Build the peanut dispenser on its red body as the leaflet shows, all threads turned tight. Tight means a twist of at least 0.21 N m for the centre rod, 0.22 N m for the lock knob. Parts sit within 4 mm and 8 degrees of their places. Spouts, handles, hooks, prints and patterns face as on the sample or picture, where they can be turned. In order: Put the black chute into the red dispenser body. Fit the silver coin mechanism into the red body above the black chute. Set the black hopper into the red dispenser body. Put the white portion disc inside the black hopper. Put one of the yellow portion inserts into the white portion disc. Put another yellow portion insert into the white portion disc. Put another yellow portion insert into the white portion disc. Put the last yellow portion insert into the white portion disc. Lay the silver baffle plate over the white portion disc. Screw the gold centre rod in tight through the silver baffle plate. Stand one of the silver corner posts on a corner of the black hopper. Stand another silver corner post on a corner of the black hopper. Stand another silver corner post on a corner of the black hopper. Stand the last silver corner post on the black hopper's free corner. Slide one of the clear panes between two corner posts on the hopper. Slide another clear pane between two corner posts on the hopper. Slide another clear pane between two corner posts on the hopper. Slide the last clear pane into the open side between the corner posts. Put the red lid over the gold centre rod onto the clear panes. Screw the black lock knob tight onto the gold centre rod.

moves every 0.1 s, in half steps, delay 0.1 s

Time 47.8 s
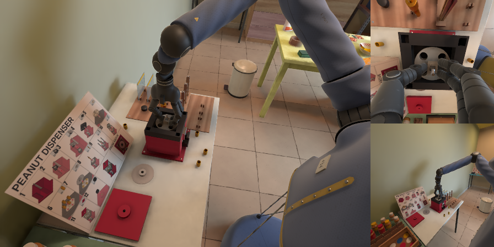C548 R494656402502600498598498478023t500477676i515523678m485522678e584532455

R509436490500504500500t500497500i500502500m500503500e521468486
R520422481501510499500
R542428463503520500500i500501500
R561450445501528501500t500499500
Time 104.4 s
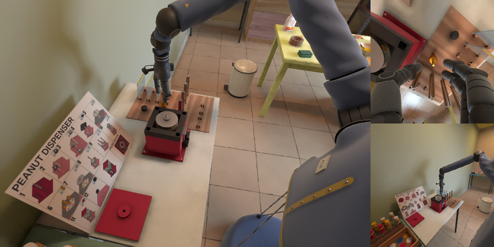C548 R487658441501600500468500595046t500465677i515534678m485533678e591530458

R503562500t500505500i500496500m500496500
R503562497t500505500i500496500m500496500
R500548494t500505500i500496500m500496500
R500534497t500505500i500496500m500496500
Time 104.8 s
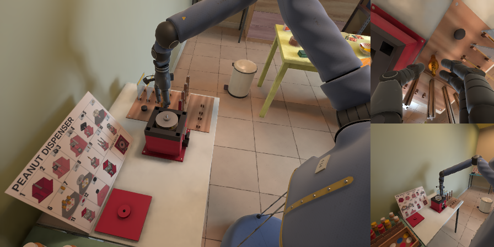C548 R487671441501600500468500595034t500471677i515529678m485528678e587540464

R501522499t500505500i500496500m500496500
R501510499t500505500i500496500m500496500
Rt500505500i500496500m500496500
Rt500505500i500496500m500496500
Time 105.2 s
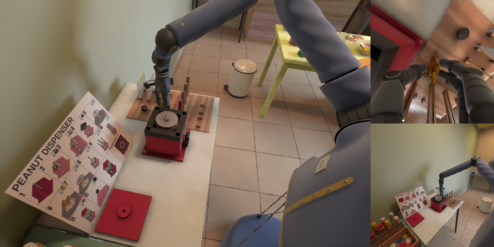C548 R487675441501600500468500595024t500477677i515525678m485524678e586543465

Rt500505500i500496500m500496500
Rt500500499i500496500m500501500
Rt500499499i500496500m500501500
Rt500505498i500498499m500497499
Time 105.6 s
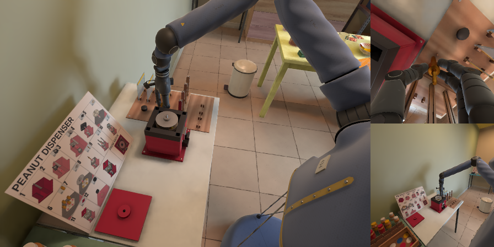C548 R487675441501600500468500595020t500479677i515521678m485522678e586543465

Rt500512496i500495498m500492498
Rt500511497i500497498m500493498
Ri500495498m500493498
Rt500510497i500493498m500492498
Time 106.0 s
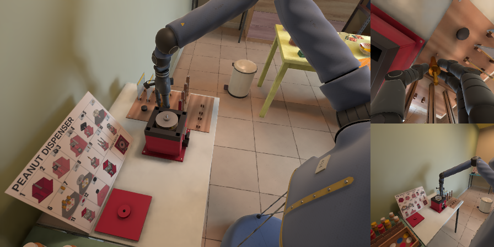C548 R487675441501600500468500595017t500482676i515521678m485522678e586543465

Rt500511496i500492497m500491497
Rm500490497
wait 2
R501480499t500511496i500492498
R501460496i500491497m500489496
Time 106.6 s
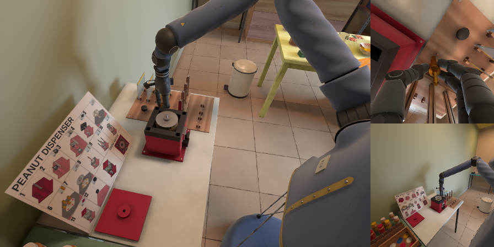C548 R487675441501600500468500595017t500482676i515521677m485522678e586543465

R501438490501498501500t500513495
R505424483501494501500t500514494i500489496m500487495
R506408470500490500500
R507396460500488500500
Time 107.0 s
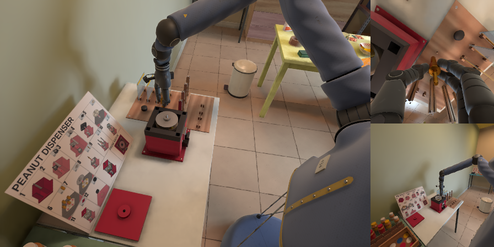C548 R488664440500600500466500594016t500482676i515521677m485521678e589537463

R508392453503486500500m500487496e518440460
R509396449503486500500e515442457
R510400441503486500500e515446457
R513408436501486499500e514452458
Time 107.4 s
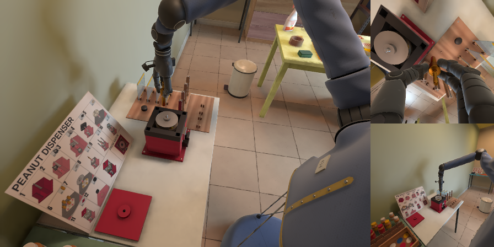C548 R489640429499600502456498590016t500482676i515521677m485521678e596521453

R513418423501484499500e509454457
R516430414501484499500e505460459
R516452409501486499500e500470465
R516476411500488500500e493484472
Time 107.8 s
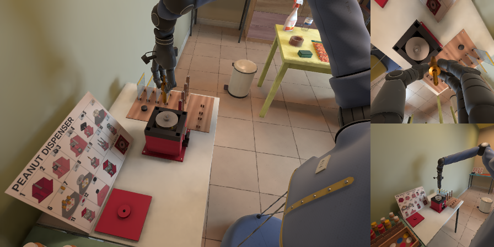C548 R492626415499600503447497585016t500482676i515521677m485521678e597514446

R513502436500492500500
R508520461500496500500
R504526484
R503524494
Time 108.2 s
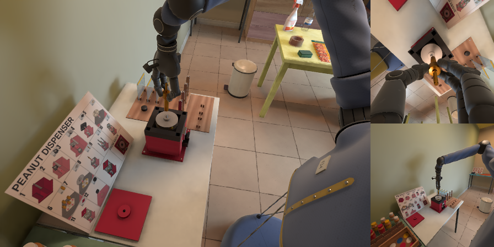C548 R494626401499600504441496581016t500482676i515521677m485521678e595512442

R500512497
hold
hold
hold
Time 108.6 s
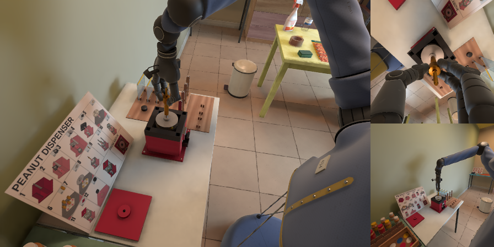C548 R494629401499600503441497581016t500482676i515521677m485521678e595513443

R501496499
R501500499
R501504499
R501506499
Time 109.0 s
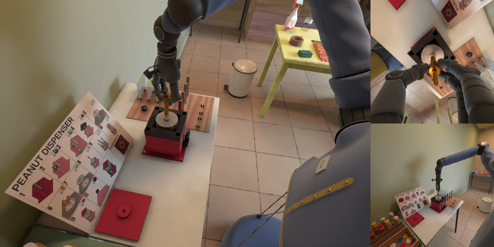C548 R494630401499600503441497581016t500482676i515521677m485521678e594514443

R503508497
R501508496
R500496497
hold
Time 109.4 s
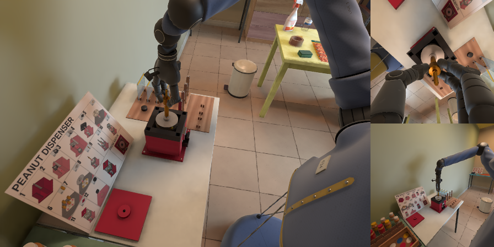C548 R494631401499600503442497581016t500482676i515521677m485521678e594514444

hold
hold
hold
hold
R501492496
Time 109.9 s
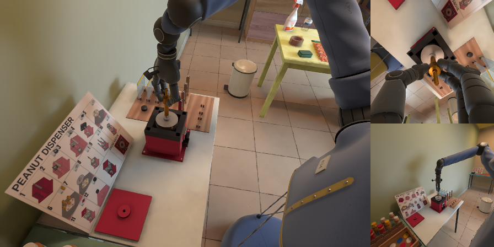C548 R494630401499600503442497581016t500482676i515521677m485521678e594514444

R503486494501500501500t500513495m500486495
hold
hold
hold
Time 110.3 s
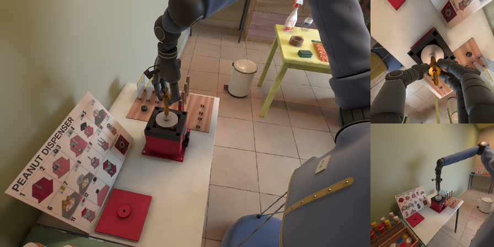C548 R494629401498600504442496581016t500482676i515520677m485521678e595513443

hold
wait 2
R501500499501500499500
R501504499
R500506497
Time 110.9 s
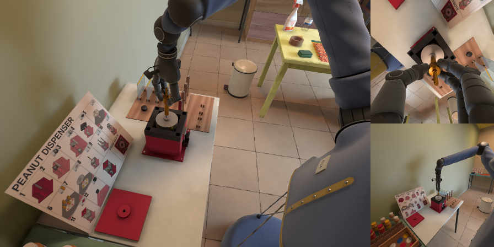C548 R495630401499600504441496581016t500482676i515520677m485521678e594513443

R500506497
R501506496
R503506497
R501506499
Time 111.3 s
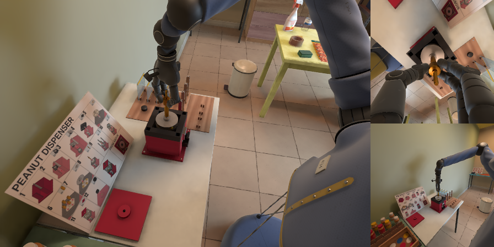C548 R494632401499600504442496581016t500482676i515520677m485521678e593514443

R500506497
hold
R500496497
hold
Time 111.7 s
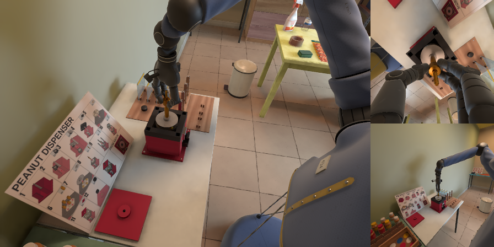C548 R494632401499600504442496581016t500482676i515520677m485521678e593515444

hold
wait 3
R500498497500502500500
R500498497496514499500t500512496i500491497
R500498497493530499500t500511496m500487495
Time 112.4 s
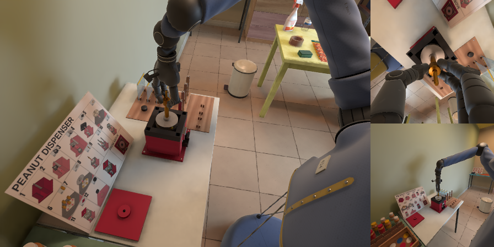C548 R494632401500600503445498583016t500482676i515520677m485521678e593516445

R497498497496560499500t500510497i500492498
R497500497499588499500t500509497i500493498m500489496
R497500497500600500500e485530522
R497500497501602501500
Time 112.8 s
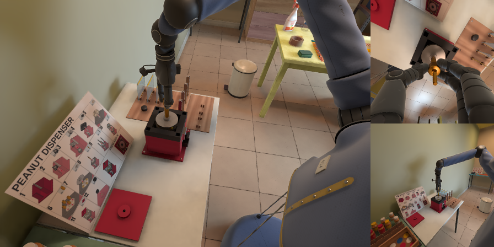C548 R494632401501600500489500599016t500481677i515520677m485521678e591520448

R497500497501602501500i500494498
R497500500500602500500e487528520
R497500500500602500500
R499500499500602500500
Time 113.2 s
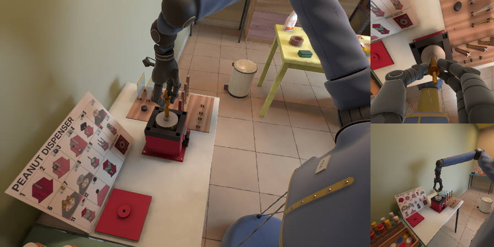C548 R493632401501600500561499580016t500481677i515520677m485521678e589525452

R500500500500602500500e491528519
R501500501500600500500
R501500501501598501500
R501500501501598501500e492524515
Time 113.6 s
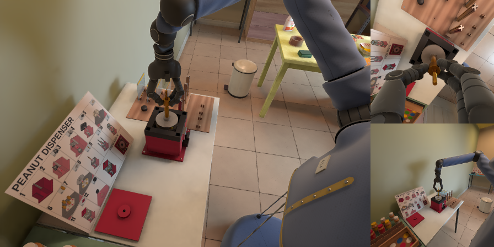C548 R493632402500600500598500517016t500481677i515520677m485521678e588530456

R503500500500596500500
R503500500500592500500e501496496
R503500500500592500500e504488493
R504500498501592499500
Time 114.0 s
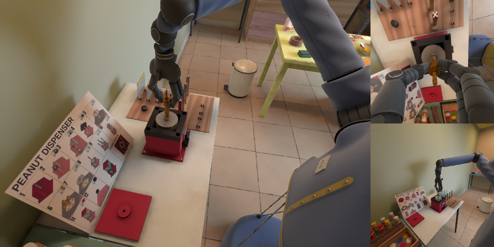C548 R493632403500600500586500449016t500481677i515520677m485521678e587532457

R506500500500594500500e494520513
R504500498500596500500e504500501
R506500497500592500500e506492497
R506500497500590500500
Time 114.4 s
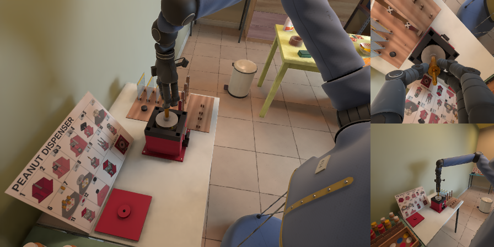C548 R494632403500600500534500406016t500481677i515520677m485521677e588532458

R506500497500590500500e495518512
R506500497500588500500e499506504
R504500496500588500500e503490494
R505500494500590500500e501496499
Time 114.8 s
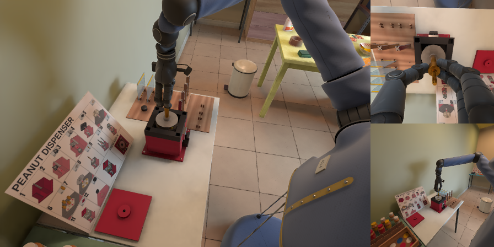C548 R494632403500600500460500408016t500481677i515520677m485520677e588532458

R505500494500590500500e496512507
R504500496500588500500e493520510
R503500494500588500500e500496497
R504500493500592500500e501492496
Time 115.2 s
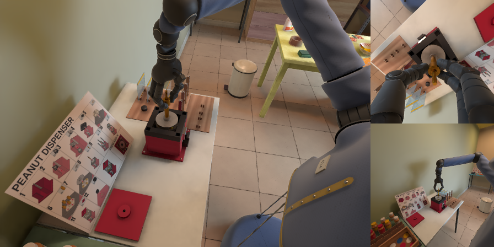C548 R495632403501600500417501445016t500481677i515520677m485521677e588533458

R502500491501596501500e496508504
R501500493500598500500e492522512
R501500493500598500500
R501500493500572500500
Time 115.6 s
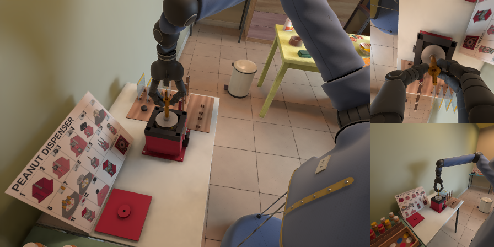C548 R495632402501600500401501513016t500481677i515520677m485521677e588533458

R501500496500534500500
hold
hold
R500500497500496500500t500507498i500496499m500493498e504490496
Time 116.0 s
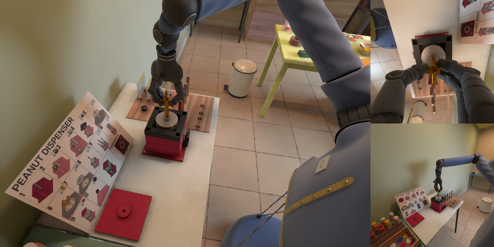C548 R495632402501600500407500536016t500481677i515520677m485521677e587535459

R499500499500492500500t500502500i500499500m500498500e508480488
R499500499500480500500t500499500i500501500m500501500e509476487
R500500500500464500500t500498500i500502500m500503500
R500498500500438500500t500497499i500503500m500504500
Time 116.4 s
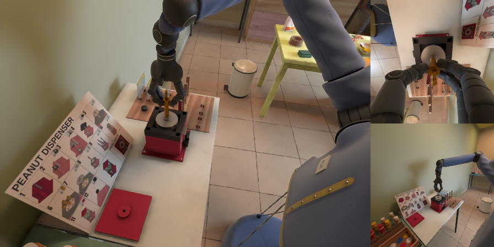C548 R495632402501600500404501527019t500479677i515521677m485522678e588531457

R500498500500414500500i500503500
R500496500500404500500i500501500m500501500
R501496499500402500500i500499500m500498500
R501496499500402500500i500498500e508482488
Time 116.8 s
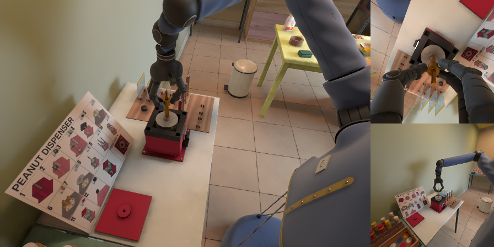C548 R494633402501600500406501466024t500477676i515523677m485525678e589529456

R499498499501402501500
R499498499501402501500t500498500e506480484
R499496499500402500500i500501500
R499496499500402500500e505480483
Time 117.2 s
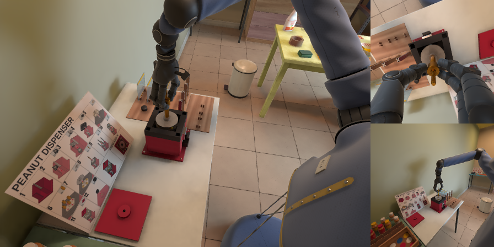C548 R494633403500600501453501412023t500476676i515522677m485522678e591524453

R499498499500402500500m500501500
R500498497500402500500e505478480
R498498496500402500500
R498496496500402500500
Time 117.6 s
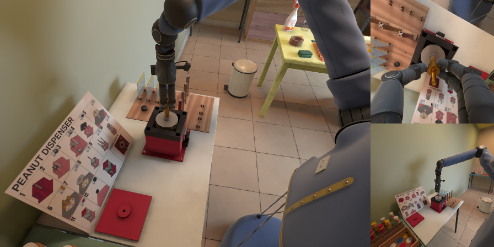C548 R494633403501600500525500403025t500475676i515523677m485523678e592519448

R500496497500402500500i500501501e505478477
R498496496501398501500
R500496494501396501500e504474471
R500498494500396500500
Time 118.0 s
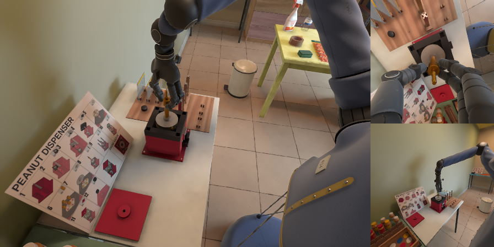C548 R493633402500600501584500446026t500475676i515524678m485523678e593514443

R500496494500398500500e504476471
R501498496500400500500
R501496496500398500500e507476469
R501496496500396500500
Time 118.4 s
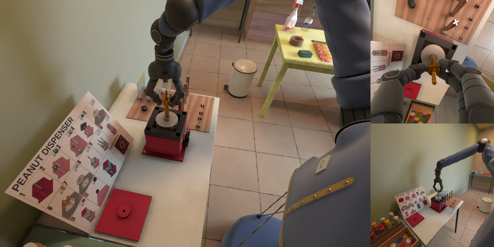C548 R493633402501600500598499518026t500475676i515524678m485523678e595508436

R503496494501398501500
R504498496500398500500e506476467
R504498496500398500500
R501496496500396500500
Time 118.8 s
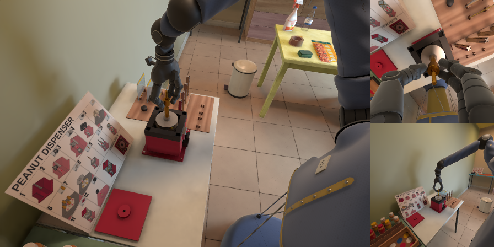C548 R493633402501600501558499581026t500475676i515524678m485523678e596502428

R503496497500396500500e505478462
R503496497500398500500
R506498497500400500500
R504498498500400500500
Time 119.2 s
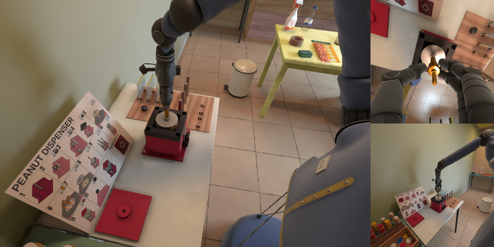C548 R494633401501600501486500599026t500475676i515524678m485523678e598497419

R503498500500404500500
R501496499500438500500e498496490
R500496497500476500500
R500498497
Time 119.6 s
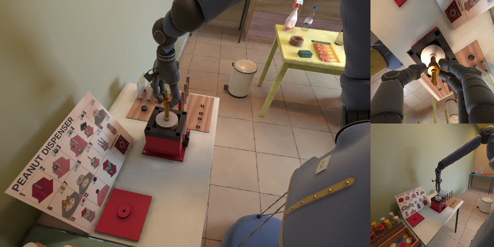C548 R494632401501600500436500577026t500475676i515524678m485523678e599494413

hold
Rt500503500i500496500m500497500
R503498497500502500500t500505500i500494500m500496500e496508513
R503500497500506500500e496514526
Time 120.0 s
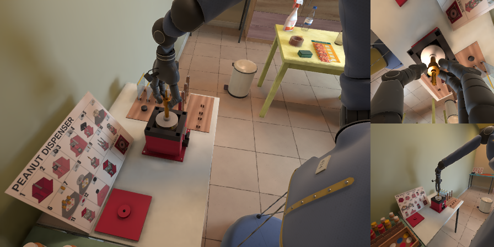C548 R494633401501600500436500576023t500476676i515522678m485522678e599494414

R501500499500518500500t500505500i500494500m500501500e493522540
R501500499500532500500t500501500i500498499m500499500e490530556
R500500497500560500500t500505498i500495498m500496499e484548580
R500500497500588500500t500509496i500493497m500492498
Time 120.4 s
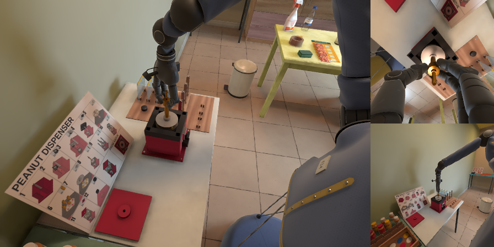C548 R494633401500600500458500591019t500479677i515519678m485522678e598500426

R500500497501600499500t500510496i500491497m500491497
R501498496501604499500t500511496
R501498496500604500500
R501498499500602500500
